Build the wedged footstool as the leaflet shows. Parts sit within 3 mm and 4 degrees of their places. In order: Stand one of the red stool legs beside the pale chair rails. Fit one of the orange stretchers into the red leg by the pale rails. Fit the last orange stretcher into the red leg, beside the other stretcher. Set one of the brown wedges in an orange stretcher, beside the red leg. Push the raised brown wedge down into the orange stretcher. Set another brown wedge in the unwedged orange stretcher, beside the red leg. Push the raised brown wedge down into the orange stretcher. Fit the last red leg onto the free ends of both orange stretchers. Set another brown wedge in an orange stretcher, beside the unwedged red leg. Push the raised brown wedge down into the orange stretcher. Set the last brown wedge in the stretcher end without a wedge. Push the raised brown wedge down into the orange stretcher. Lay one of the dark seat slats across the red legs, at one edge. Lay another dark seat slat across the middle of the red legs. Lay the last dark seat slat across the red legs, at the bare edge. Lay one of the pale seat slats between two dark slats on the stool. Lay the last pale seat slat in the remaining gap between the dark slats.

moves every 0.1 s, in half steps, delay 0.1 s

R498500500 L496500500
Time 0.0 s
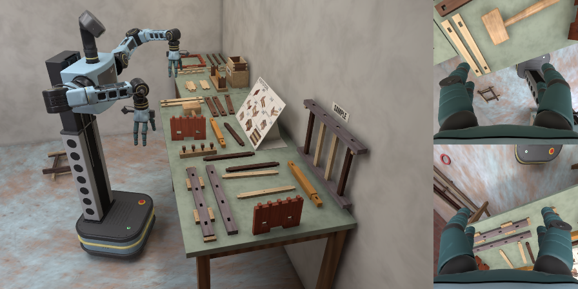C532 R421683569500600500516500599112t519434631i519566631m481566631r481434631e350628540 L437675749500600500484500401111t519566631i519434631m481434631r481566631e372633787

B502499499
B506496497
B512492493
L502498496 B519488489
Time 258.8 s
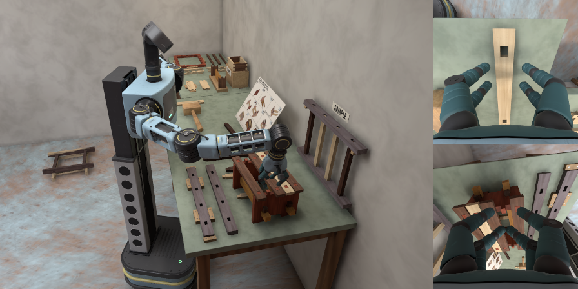C532 R550691499497598522401500487035t518475631i519525631m481508631r481492631e476649492 L422740785500600500479500598050t518534631i519467631m481466631r481533631e414651718

L500532498
L500518498
hold
hold
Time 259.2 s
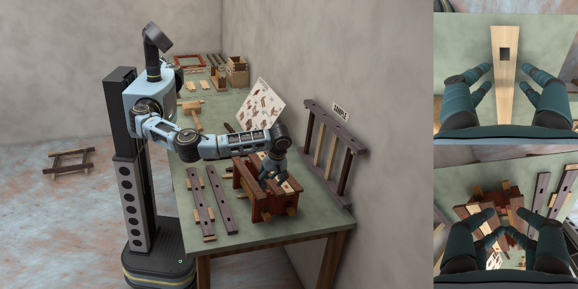C532 R550691499497598522401500487035t518475631i519525631m481508631r481492631e476649492 L423745785500600500478500598050t518534631i519467631m481466631r481533631e415654718

hold
Lt500494500i500506500m500506500r500494500
Lt500488500i500512500m500512500r500488500
Lt500488500i500512500m500512500r500488500
Lt500495499i500508499m500507499r500493499
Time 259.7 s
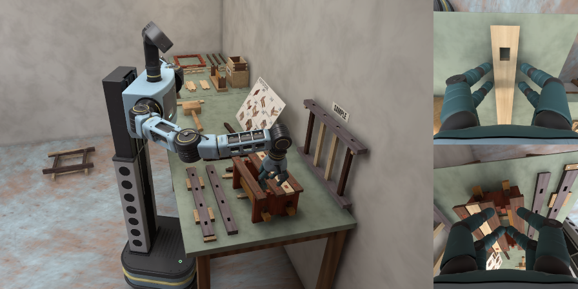C532 R550691499497598522401500487035t518475631i519525631m481508631r481492631e476649492 L423745785500600501478499598036t518526631i519474632m481473631r481527631e415654718

Lt500487495i500521492m500520493r500480493
Lt500477490i500536482m500535483r500466483
L498494500t500473487i500540477m500540478r500461478
L498476500t500473487i500541476m500540477r500461477
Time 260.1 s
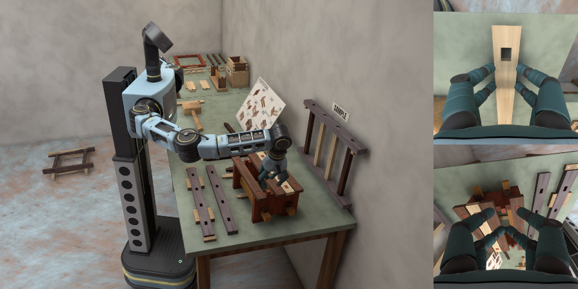C532 R550691499497598522401500487035t518475631i519525631m481508631r481492631e476649492 L423745785500600500478500598029t518522630i519477631m481477631r481522630e415654718

L498448498i500541475m500541476r500460477
L502412496500502498500i500542474m500542475e475444488
L511382491500504498500e473424484
L538372475500512498500e470410474
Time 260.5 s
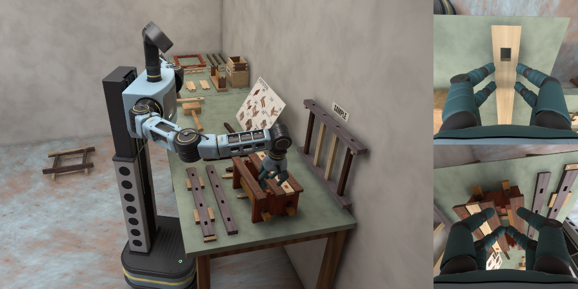C532 R550691499497598522401500487035t518475631i519525631m481508631r481492631e476649492 L423733785500600501479500598029t518522630i519477631m481477631r481522630e412646717

L571378459500522500500e480404473
L606404440500532500500e490414477
L627428427498540500500e501430482
L639448418498542498500
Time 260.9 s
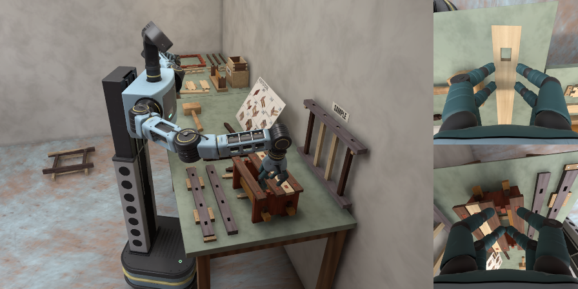C532 R550691499497598522401500487035t518475631i519525631m481508631r481492631e476649492 L436719778499600501492499600029t518522630i519477631m481477631r481522630e410632713

L642458414498544498500
L642462408498544498500
L639462402498542498500e522468500
L635462394498540498500e522474502
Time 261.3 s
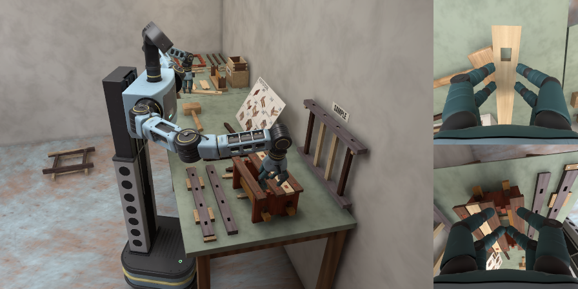C532 R550691499497598522401500487035t518475631i519525631m481508631r481492631e476649492 L461712763499600501518500598029t518522630i519477631m481477631r481522630e413625712

L631462389498538498500e522480504
L622460383498536498500
L618460377498534496500
L609460372498532496500
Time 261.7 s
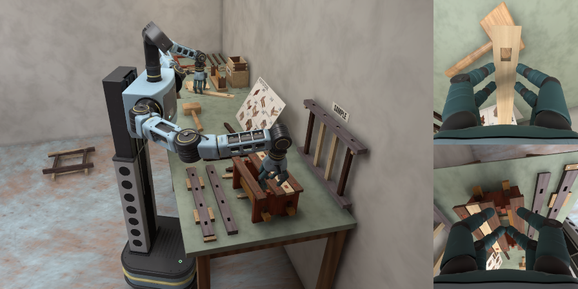C532 R550691499497598522401500487035t518475631i519525631m481508631r481492631e476649492 L480706745499600501536500593029t518522630i519477631m481477631r481522630e417621713

L605460366498530498500
L601460363498530498500e541500519
L597460361498530498500e550506523
L592460357498530498500e556516528
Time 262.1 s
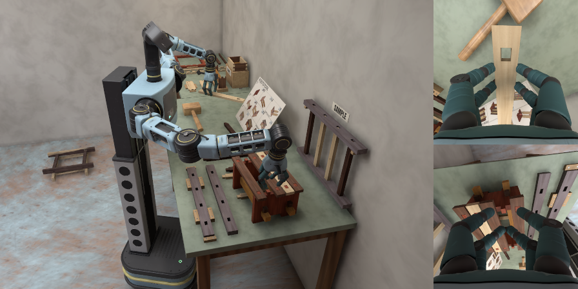C532 R550691499497598522401500487035t518475631i519525631m481508631r481492631e475649492 L496700725499600501550500587029t518522630i519477631m481477631r481522630e423620715

L588462355498530498500e568524531
L584462352498530498500
L582464350498528498500
L580466348498528498500
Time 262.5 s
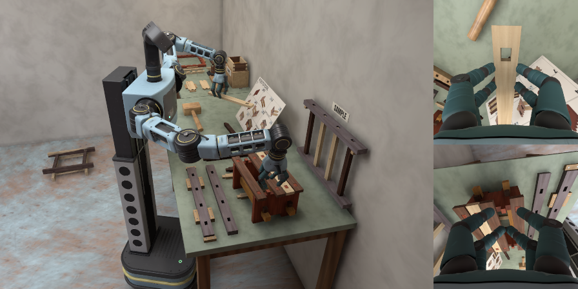C532 R550691499497598522401500487035t518475631i519525631m481508631r481492631e475649492 L508695705499600501562500579029t518522630i519477631m481477631r481522630e435624720

L579468346498528496500
L577470346498526496500
L575474344496526496500
L573478344496524498500e692696462
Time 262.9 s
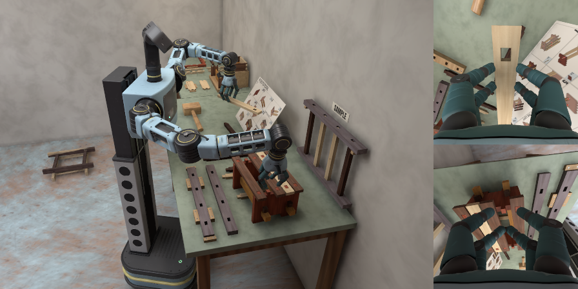C532 R550691498497598522401500487035t518475631i519525631m481508631r481492631e475649492 L522690679500600501574500567029t518522630i519477631m481477631r481522630e457640724

L571482345496522498500e689668427
L567484339498522498500e676604403
L562486333500522498500e657540395
L554492330500522498500e637492394
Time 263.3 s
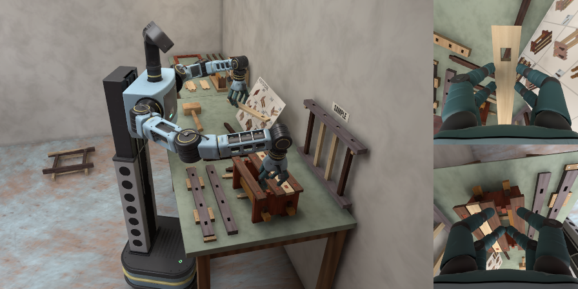C532 R550691499497598522401500487035t518475631i519525631m481508631r481492631e475649492 L531689658499600499580501560029t518522630i519477631m481477631r481522630e485661712

L548496330500522498500e617464398
L544502332500520496500e605446390
L539506335500518496500e592448383
L532510333500516496500e578450380
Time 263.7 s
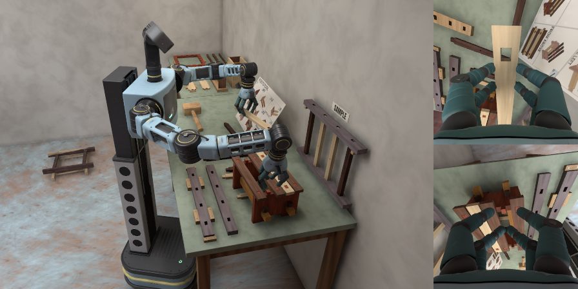C532 R550691498497598522401500487035t518475631i519525631m481508631r481492631e475649492 L539689632499600501586500551029t518522630i519477631m481477631r481522630e503655695

L524512332498516498500e567462371
L514514331498516498500e556476360
L506514331498516498500
L496514330498514498500
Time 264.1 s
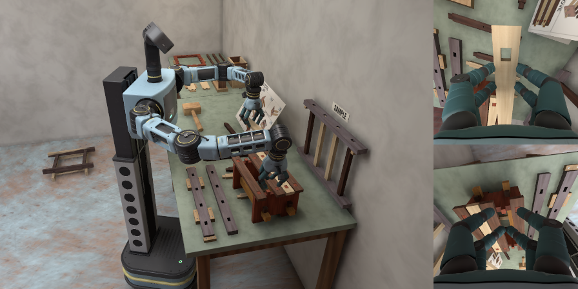C532 R550691498497598522401500487035t518475631i519525631m481508631r481492631e475649492 L542691606499600501590500543029t518522630i519477631m481477631r481522630e512651674

L488516330496514498500
L480516329496512498500
L474518331496512498500t500474489m500542474r500460477
L472518334496512498500
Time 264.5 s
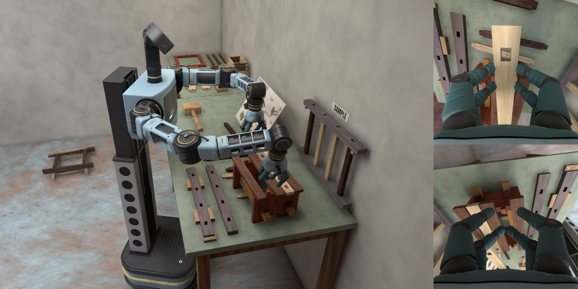C532 R550691498497598522401500487035t518475631i519525631m481508631r481492631e475649492 L540694579499600501593500537029t518522630i519477631m481477631r481522630e514650650

L471520342496512498500
L475532367496510498500
L481546401
L488554441496504498500
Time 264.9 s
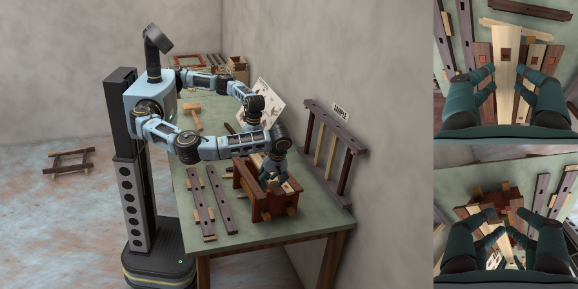C532 R550691498497598522401500487035t518475631i519525631m481508631r481492631e475649492 L536698557499600501595500531029t518522630i519477631m481477631r481522630e508650627

L494552470
L499538490
hold
L500508502498500498500
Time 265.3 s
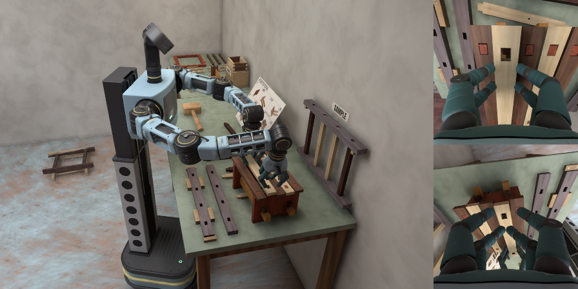C532 R550691498497598522401500487035t518475631i519525631m481508631r481492631e475649492 L536705553500600500595500530029t518522630i519477631m481477631r481522630e506652623

hold
hold
hold
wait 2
L496498506
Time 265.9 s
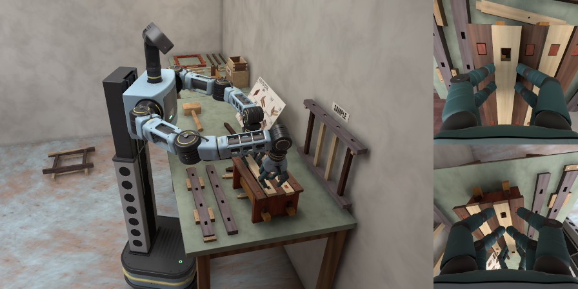C532 R550691498497598522401500487035t518475631i519525631m481508631r481492631e475649492 L536705552500600500595500530029t518522630i519477631m481477631r481522630e506653623

hold
hold
L498498506
hold
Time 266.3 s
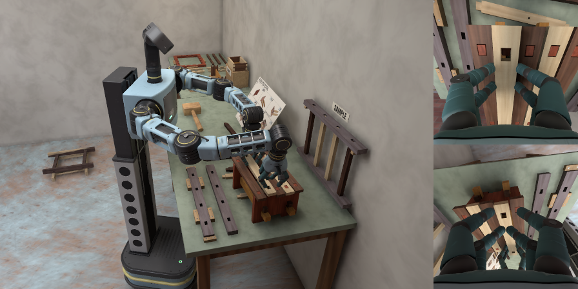C532 R550691498497598522401500487035t518475631i519525631m481508631r481492631e475649492 L536705553500600500595500530029t518522630i519477631m481477631r481522630e506653624

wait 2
L496500504496500500500
L496504504496498502500
L496508504
L496510504i500542473m500542473r500460476
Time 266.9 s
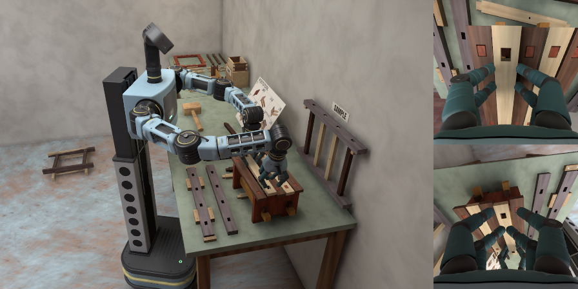C532 R550691498497598522401500487035t518475631i519525631m481508631r481492631e475649492 L536706553499600499595501531029t518522630i519477631m481477631r481522630e507653625

L498510504498500500500
L498510504
L498508504
hold
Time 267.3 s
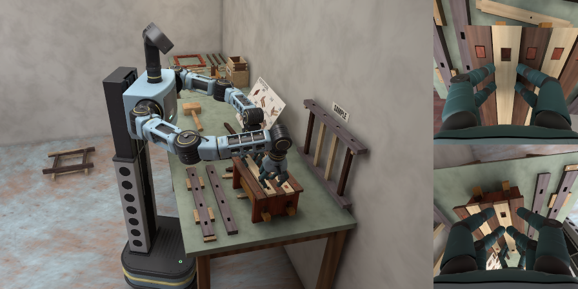C532 R550691498497598522401500487035t518475631i519525631m481508631r481492631e475649492 L536708553499600498595501531029t518523630i519478631m481477630r481522630e507654625

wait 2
L498502502t500480493i500534483m500534483r500468484
Lt500493498i500513496m500513496r500488496
L498498502t500501500i500499500m500499500r500501500
L498494502t500503500i500497500m500497500r500503500
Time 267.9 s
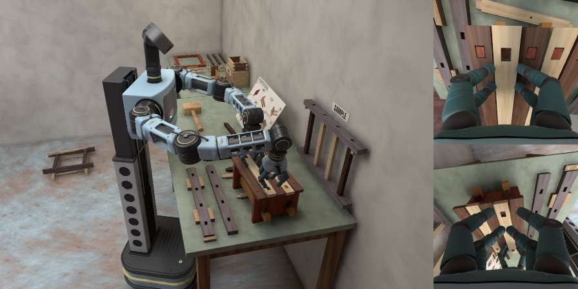C532 R550691498497598522401500487035t518475631i519525631m481508631r481492631e475649492 L536708553499600498595501531030t518523630i519477631m481476631r481523630e507654625

L496482498t500505500i500496500m500496500r500505500
L493470490t500512501i500488500m500489500r500512500
L484470471
L474480450t500506501i500492500m500493500r500507501
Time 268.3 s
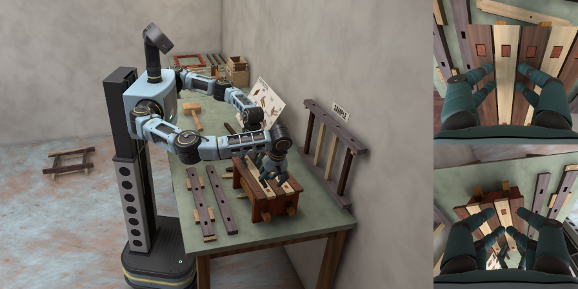C532 R550691498497598522401500487035t518475631i519525631m481508631r481492631e475649492 L536705552499600498595502531051t518534631i519467631m481467631r481533630e506653623

L472492442i500497500e453474427
L479496455e462476443
L488498477500498498500e476482468
L496498494e489492487
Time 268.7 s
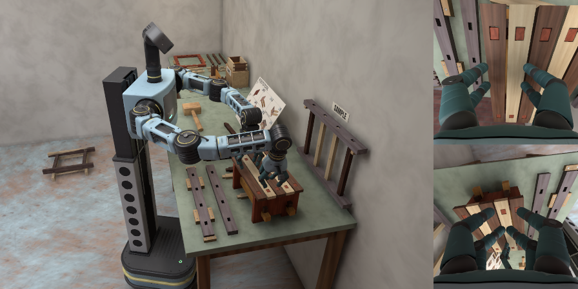C532 R550691498497598522401500487035t518475631i519525631m481508631r481492631e475649492 L532704544499600498595502531055t518536631i519464631m481465631r481536631e500649615

hold
hold
hold
hold
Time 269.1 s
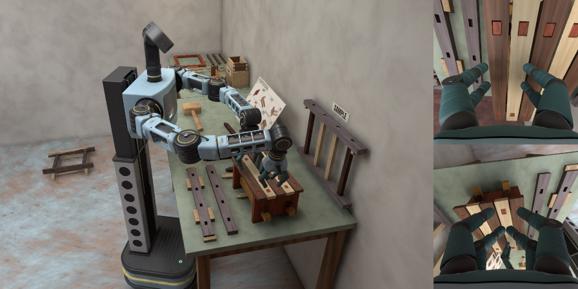C532 R550691498497598522401500487035t518475631i519525631m481508631r481492631e475649492 L532704544500600498595501532055t518536631i519464631m481465631r481536631e500649614

hold
R499490492m500514500r500486500 L491488521t500506500i500494500m500494500r500506500
R505480482t500488500i500512500m500529500r500471500 L487476541t500518500i500482500m500482500r500518500
R510468467t500476500i500524500m500539500r500462500 L477462572t500528500i500471500m500471500r500529500
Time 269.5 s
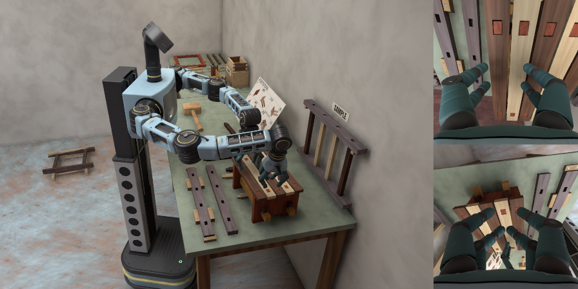C532 R550691497497598522401500487035t518474631i519526631m481514632r481485632e476648492 L532703544500600498595501531061t518539631i519461631m481462631r481538631e502648617

R513462459t500467500i500534500m500541499r500459499 L469454600t500521500m500475500
R511462459t500472500i500531500m500534499r500466499 L461452625t500513499r500515499
R508468465t500482499 L454456642
R502478478i500510499 L450462650
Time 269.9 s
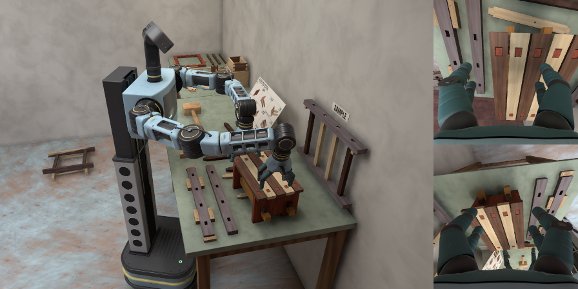C532 R552686491497597522401500487105t518438632i519560632m481559632r481441632e480644498 L528697558500600497595500532111t518565631i519435631m481435631r481565631e512645638

L449464654
L449466654
L451466654
L452470646
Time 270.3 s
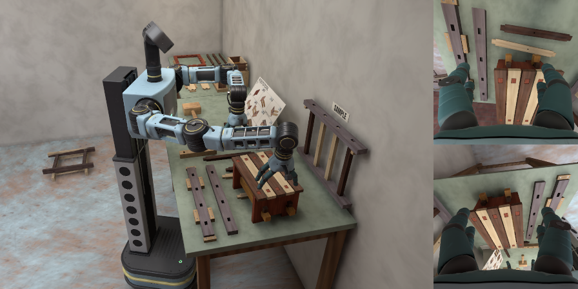C532 R553684489497597522401500487112t518434631i519566631m481566631r481434631e482642500 L520691581501600497595500532111t518566631i519434631m481433631r481566631e514644662

L457472635
L464478611
L472482584
L482488551
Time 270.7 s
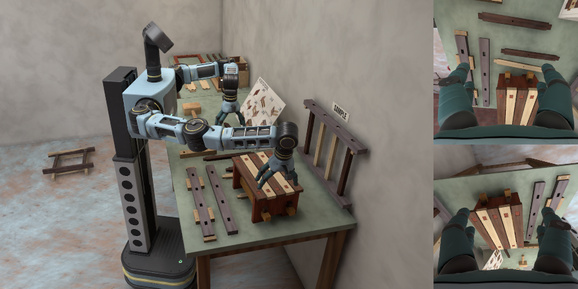C532 R553683489497598522401500487112t518434631i519566631m481566631r481434631e482642500 L514687601500600497595501532111t518566631i519434631m481433631r481566631e510643679

L490494527
hold
hold
hold
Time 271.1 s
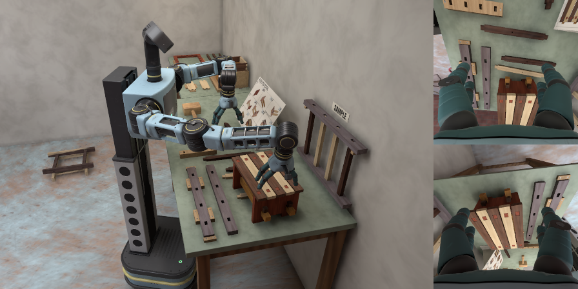C532 R553684489497598522401500487112t518434631i519566631m481566631r481434631e482642500 L513686606500600498595501532111t518566631i519434631m481433631r481566631e509643682

hold
hold
R494498502
R492498503
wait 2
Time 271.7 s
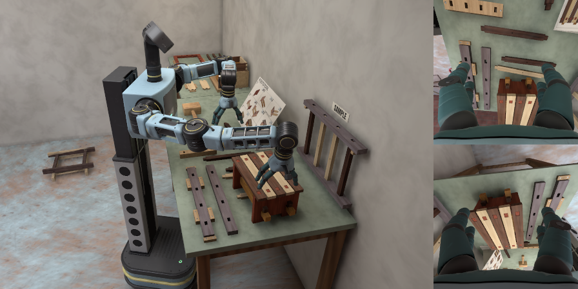C532 R553683489497598522401500487112t518434631i519566631m481566631r481434631e482642499 L513686606499600498595501532111t518566631i519434631m481433631r481566631e509643682

hold
hold
hold
hold
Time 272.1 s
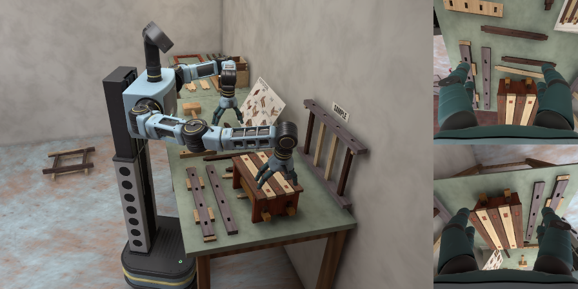C532 R552683489497598522401500487112t518434631i519566631m481566631r481434631e481642499 L513686606499600498595501532111t518566631i519434631m481433631r481566631e509643682

hold
hold
hold
hold
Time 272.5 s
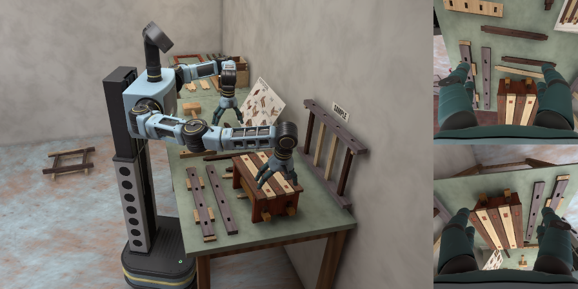C532 R552683489497598522401500487112t518434631i519566631m481566631r481434631e481642499 L513686606499600498595501532111t518566631i519434631m481433631r481566631e509643682

hold
hold
hold
hold
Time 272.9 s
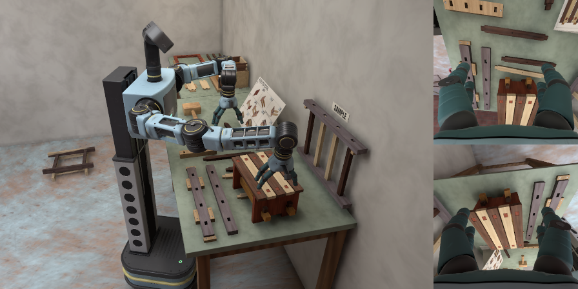C532 R552683489497598522401500487112t518434631i519566631m481566631r481434631e481642499 L513686606499600498595501532111t518566631i519434631m481433631r481566631e509643682

done
